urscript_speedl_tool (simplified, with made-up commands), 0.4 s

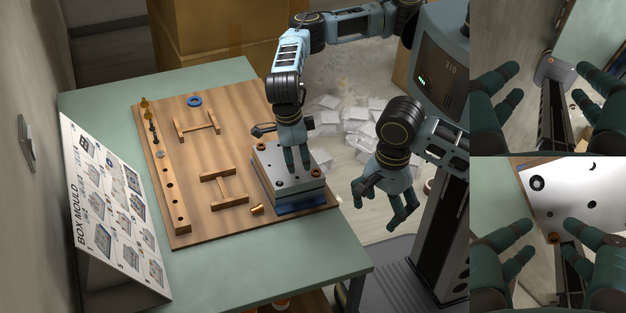R 120 885 930, 19 98 1, -5 0 100, 32, tips 19 -24 131, 19 25 131, -19 24 131, -19 -24 131. L 256 791 688, 1 100 1, -65 0 76, 61, tips 19 39 131, 19 -39 131, -19 -38 131, -19 38 131. Base. Camera 1037, -2 68 73, 100 4 0

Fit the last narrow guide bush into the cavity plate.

right: speedl(in_tool([0.031, -0.028, 0.009, 0.18, 0.03, 0.98]), a=5)
right: rq_move(172)
right: set_thumb([0.000, -0.007, 0.000])
right: set_index([0.000, 0.006, 0.002])
right: set_middle([0.000, 0.008, 0.000])
right: set_ring([0.000, -0.007, 0.001])
left: speedl(in_tool([0.000, 0.001, 0.000, 0.00, 0.00, 0.00]), a=5)
left: rq_move(115)
left: set_thumb([0.000, 0.000, 0.000])
left: set_index([0.000, 0.000, 0.000])
left: set_middle([0.000, 0.000, 0.000])
left: set_ring([0.000, 0.000, 0.000])
set_base([0.000, 0.000, 0.000])
